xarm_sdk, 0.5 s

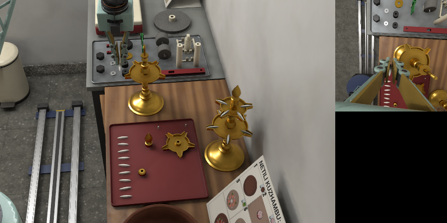R 672 -434 248, 6 0 -100, -8 -100 0, 6. Camera -563 -461 1283, 67 -9 -74, -11 -99 2
arm.set_servo_cartesian([672.0, -434.3, 247.7, -179.9, -3.6, -4.7])
arm.set_gripper_position(27)

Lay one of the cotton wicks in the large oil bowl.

arm.set_servo_cartesian([721.9, -460.9, 247.8, -179.9, -12.9, 15.0])
arm.set_gripper_position(32)
